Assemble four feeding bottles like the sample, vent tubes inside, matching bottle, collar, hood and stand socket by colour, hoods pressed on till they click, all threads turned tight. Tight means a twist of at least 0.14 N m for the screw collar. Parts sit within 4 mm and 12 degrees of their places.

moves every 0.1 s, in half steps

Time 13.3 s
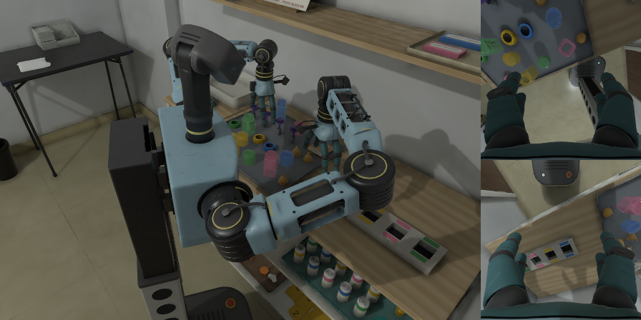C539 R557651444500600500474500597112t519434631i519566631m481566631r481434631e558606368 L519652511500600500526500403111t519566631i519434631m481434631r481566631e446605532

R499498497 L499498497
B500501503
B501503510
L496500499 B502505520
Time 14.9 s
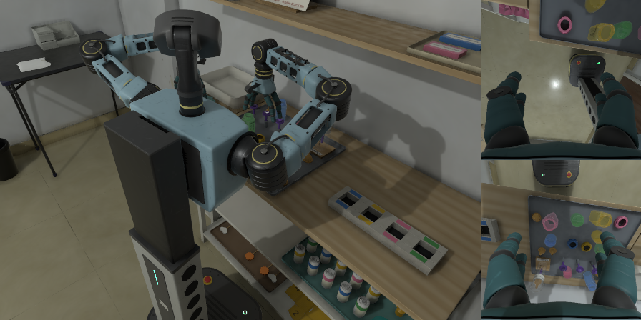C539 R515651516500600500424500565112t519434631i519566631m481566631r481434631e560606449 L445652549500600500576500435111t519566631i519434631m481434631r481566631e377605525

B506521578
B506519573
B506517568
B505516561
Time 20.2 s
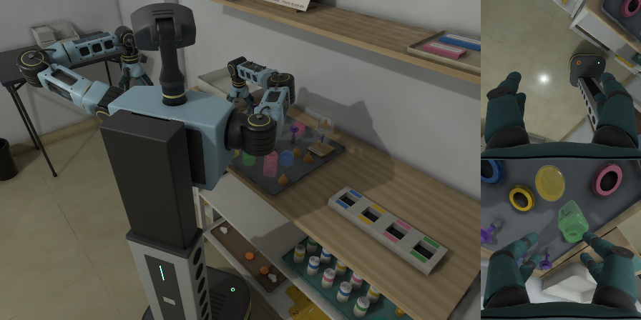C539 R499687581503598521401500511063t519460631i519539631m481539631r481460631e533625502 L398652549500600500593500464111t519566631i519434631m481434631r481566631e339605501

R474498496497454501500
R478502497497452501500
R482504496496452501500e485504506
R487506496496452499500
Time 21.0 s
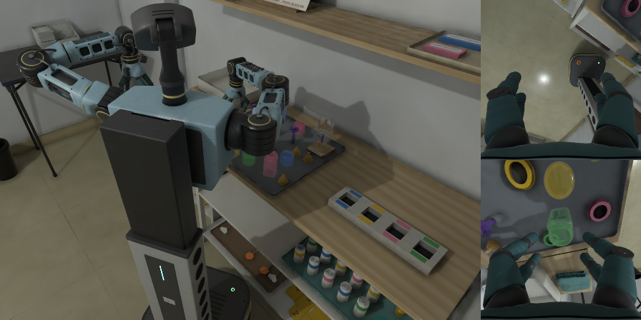C539 R493688581493599514410500456063t519460631i519539631m481539631r481460631e528628503 L398652549500600500593500464111t519566631i519434631m481434631r481566631e339605501

hold
hold
hold
hold
R501512498
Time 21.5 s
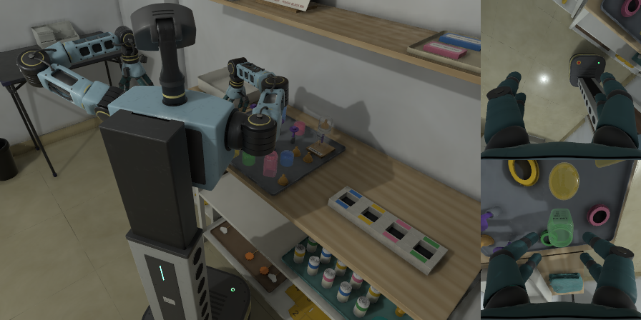C539 R493689581492599514414500450063t519460631i519539631m481539631r481460631e528628503 L398652549500600500593500464111t519566631i519434631m481434631r481566631e339605501

R501530498
R501552498
R501564496
R501562496
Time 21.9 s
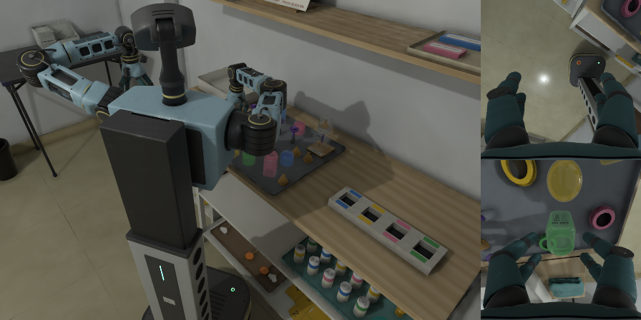C539 R493696581492599513414500450063t519460631i519539631m481539631r481460631e527632503 L398652549500600500593500464111t519566631i519434631m481434631r481566631e339605501

R503552497
R501534496
R501518496
hold
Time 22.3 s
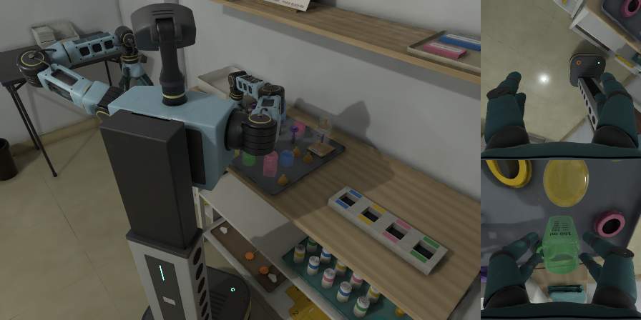C539 R493703581492599513414500450063t519460631i519539631m481539631r481460631e525636503 L398652549500600500593500464111t519566631i519434631m481434631r481566631e339605501

R501502496
hold
Rt500505500i500495500m500495500r500505500
hold
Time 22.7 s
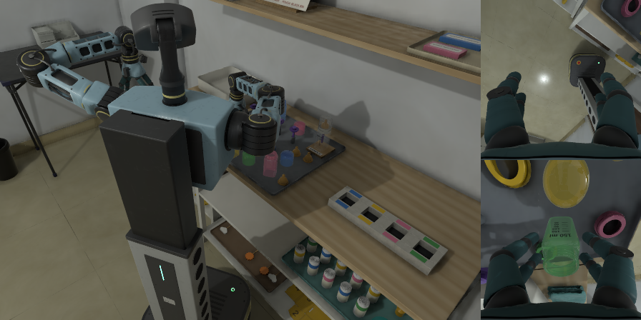C539 R493704581492599514414500450060t519462631i519538631m481538631r481462631e525636503 L398652549500600500593500464111t519566631i519434631m481434631r481566631e339605501

Rt500505500i500495500m500495500r500505500
Rt500505500i500495500m500495500r500505500
Rt500505500i500495500m500495500r500505500
Rt500505500i500495500m500495500r500505500
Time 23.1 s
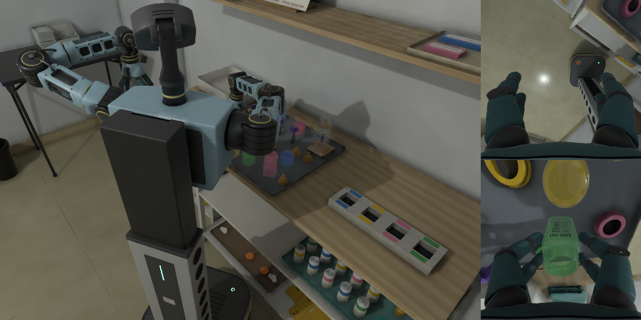C539 R493704581492599514414500450050t519467631i519533631m481533631r481467631e525636503 L398652549500600500593500464111t519566631i519434631m481434631r481566631e339605501

Rt500499500i500499500m500499500r500505500
Rt500504499i500494499m500494499r500506499
Rt500510498i500484497m500484497r500515497
Rt500517496i500475493m500474493r500524494
Rt500517496i500474492m500474492r500525493
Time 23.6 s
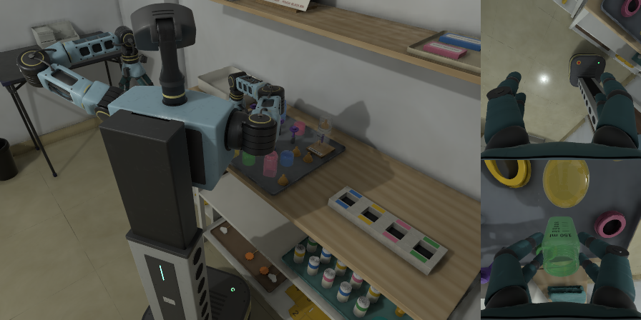C539 R493704581492599514414500450046t519469631i519531631m481531631r481469631e525636503 L398652549500600500593500464111t519566631i519434631m481434631r481566631e339605501

hold
Ri500475493
Rm500475493
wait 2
R501476496500504500500e502482501
R501450496500508500500
R504414493500514500500
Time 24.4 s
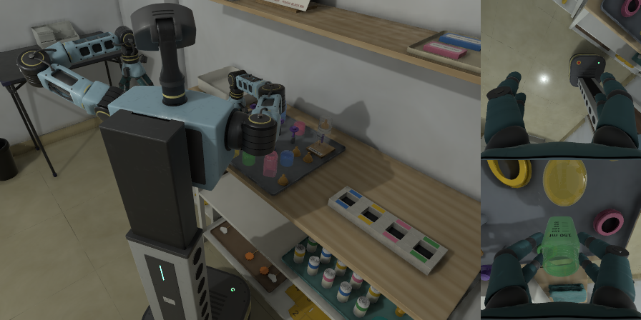C539 R493701581492599514413500451046t519469631i519531631m481531631r481469631e526634503 L398652549500600500593500464111t519566631i519434631m481434631r481566631e339605501

R509390486500518500500
R528384465502520501500
R546396441500522500500e586438467
R569428417500522500500
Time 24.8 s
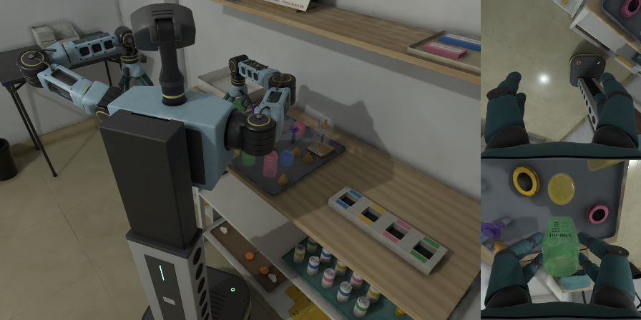C539 R496683577494599516408501461046t519469631i519531631m481531631r481469631e536624500 L398652549500600500593500464111t519566631i519434631m481434631r481566631e339605501

R582458403498522499500
R592486393497522501500
R592498391497522501500
R593506389497522501500e598496406
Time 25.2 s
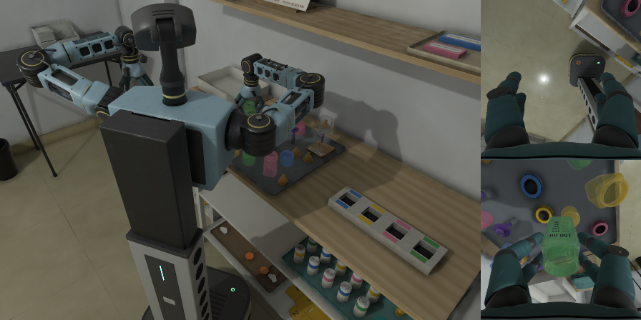C539 R511678560496599516403500474046t519469631i519531631m481531631r481469631e556620487 L398652549500600500593500464111t519566631i519434631m481434631r481566631e338605501

R593508389498522499500e587494400
R593508389498522499500
R593508389497522501500
R593508389497522501500
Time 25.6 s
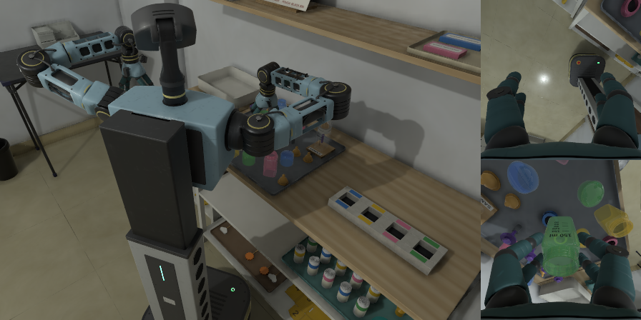C539 R526679542498599517401500487046t519469631i519531631m481531631r481469631e571620469 L398652549500600500593500464111t519566631i519434631m481434631r481566631e338605501

R595508390497522501500
R593508389498524499500
R592508391498524499500
R592508391498522499500
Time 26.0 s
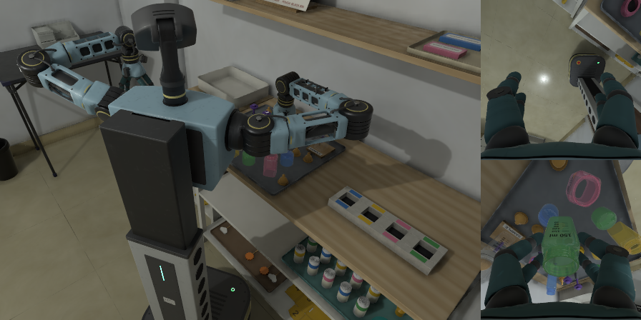C539 R542680523500598517400500500046t519469631i519531631m481531631r481469631e578622446 L398652549500600500593500464111t519566631i519434631m481434631r481566631e338605501

R592508391498522499500
R592508391498522499500
R592508391498522499500
R592508391498522499500
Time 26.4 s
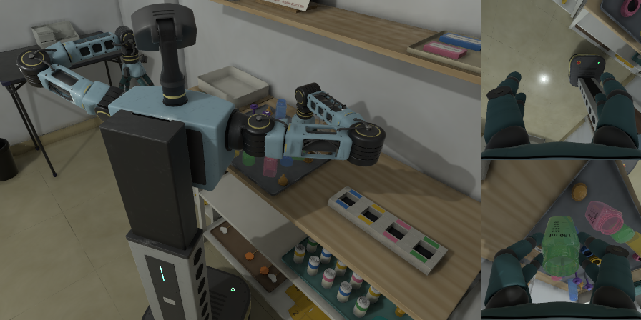C539 R558681505502598517401500513046t519469631i519531631m481531631r481469631e577626422 L398652548500600500593500464111t519566631i519434631m481434631r481566631e339605501

R591510389498522499500e454524378
R591508389498524499500e447528384
R590508391498524499500
R592508391498522499500
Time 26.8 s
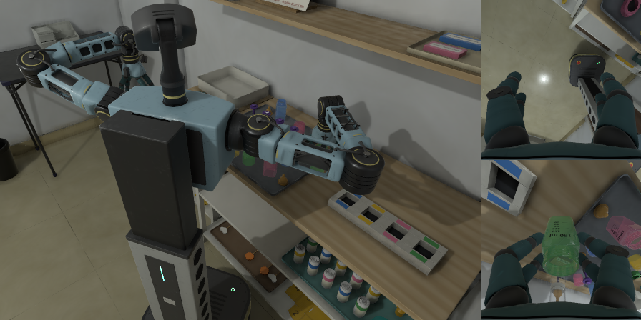C539 R573683487504598517404499527046t519469631i519531631m481531631r481469631e569630401 L398651548500600500593500464111t519566631i519434631m481434631r481566631e339605501

R593510389498522499500
R593508389498522499500
R593508389498524499500e445512442
R591508389498522499500e452512455
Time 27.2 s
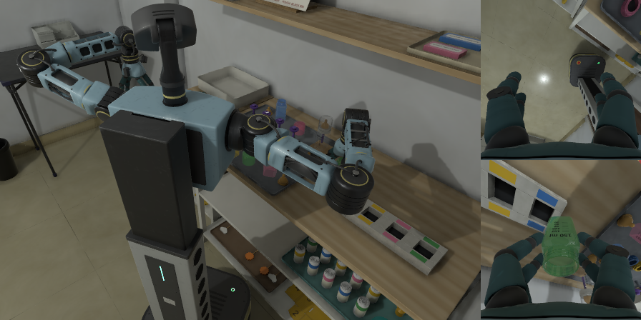C539 R589684468506599516408499539046t519469631i519531631m481531631r481469631e559632388 L398652548500600500593500464111t519566631i519434631m481434631r481566631e339605501

R591508389498522499500e457510463
R593508389499522497500e465506472
R593508389499524497500e473502479
R593508389499524497500e482502486
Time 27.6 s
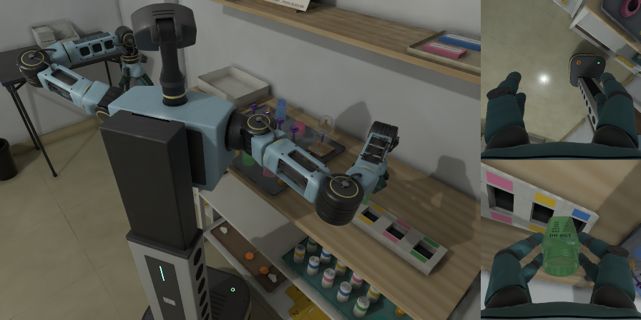C539 R604686450507599515414499550046t519469631i519531631m481531631r481469631e552634383 L398652548500600500593500464111t519566631i519434631m481434631r481566631e339605501

R592506391498524499500e490504492
R592506391498522499500
R592506391498522499500
R593508389497522497500
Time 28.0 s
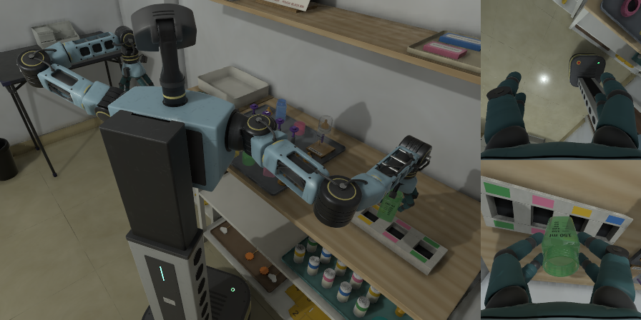C539 R620687432509599514421498561046t519469631i519531631m481531631r481469631e551634382 L398651548500600500593500464111t519566631i519434631m481434631r481566631e339605501

R591508389497524497500
R590510392497524497500
R583514399499524497500
R566518419499522497500e529504528
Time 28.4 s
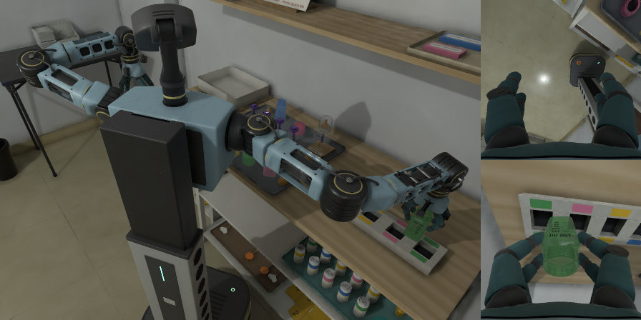C539 R635689414510599512430498572046t519469631i519531631m481531631r481469631e556633386 L398651548500600500593500464111t519566631i519434631m481434631r481566631e339605501

R546520441499522497500e524510524
R526514466e514508515
Re506500506
hold
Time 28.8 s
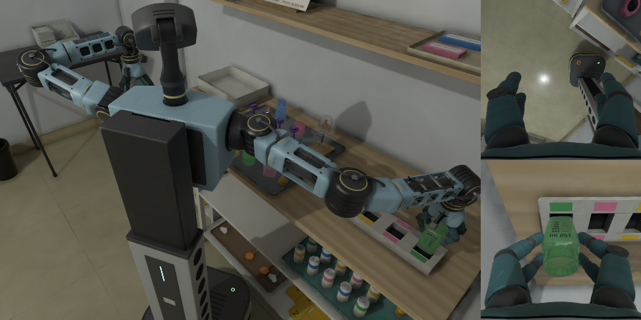C539 R642692406512599511437499578046t519469631i519531631m481531631r481469631e559634389 L398651548500600500593500464111t519566631i519434631m481434631r481566631e339605502

hold
hold
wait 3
R497498501
hold
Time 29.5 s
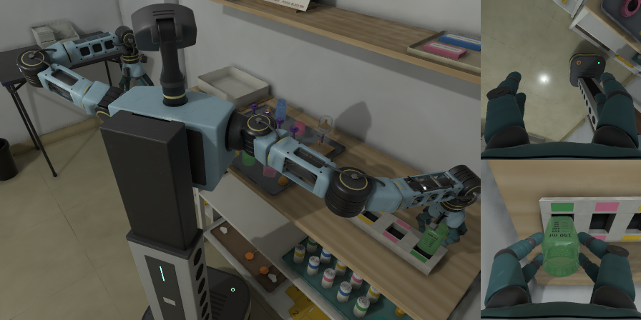C539 R642692406512599511437500578046t519469631i519531631m481531631r481469631e559634389 L398651548500600500593500464111t519566631i519434631m481434631r481566631e339605501

hold
hold
R497514501
R496528505
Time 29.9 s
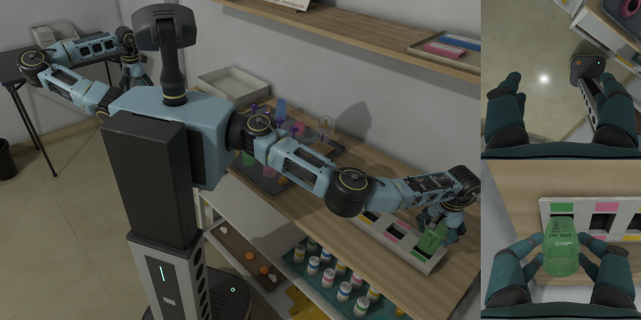C539 R642693406513599511437500578046t519469631i519531631m481531631r481469631e559634389 L398651548500600500593500464111t519566631i519434631m481434631r481566631e339605501

R496538505
R497538503
R498538499
R499534497498500499500
